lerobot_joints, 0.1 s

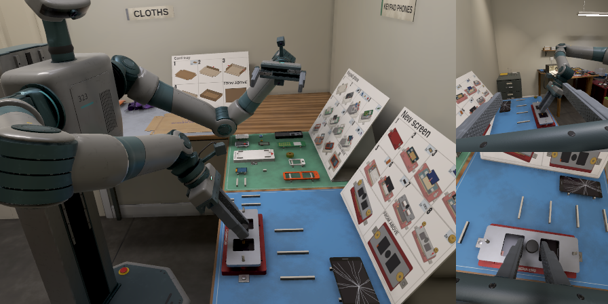R joints 102 44 -117 132 -133 65 88, 588 -174 49, 54 12 -83, 22 -98 0, 36. L joints 47 27 -2 94 -67 88 -33, 627 173 312, 4 -100 -7, -99 -5 12, 128. Torso joints 636. Camera 770 -853 576, -26 87 -42, 96 26 -7
{"right_j1.pos": 101.7, "right_j2.pos": 44.2, "right_j3.pos": -117.2, "right_j4.pos": 131.8, "right_j5.pos": -132.8, "right_j6.pos": 65.3, "right_j7.pos": 88.4, "right_grip.pos": 28, "left_j1.pos": 47.1, "left_j2.pos": 27.1, "left_j3.pos": -1.5, "left_j4.pos": 93.8, "left_j5.pos": -67.5, "left_j6.pos": 88.5, "left_j7.pos": -33.3, "left_grip.pos": 100, "t1.pos": 635.9}

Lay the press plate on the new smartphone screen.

{"right_j1.pos": 101.6, "right_j2.pos": 44.1, "right_j3.pos": -117.2, "right_j4.pos": 131.8, "right_j5.pos": -132.8, "right_j6.pos": 65.3, "right_j7.pos": 88.4, "right_grip.pos": 31, "left_j1.pos": 47.1, "left_j2.pos": 27.1, "left_j3.pos": -1.5, "left_j4.pos": 93.8, "left_j5.pos": -67.5, "left_j6.pos": 88.5, "left_j7.pos": -33.3, "left_grip.pos": 100, "t1.pos": 635.9}
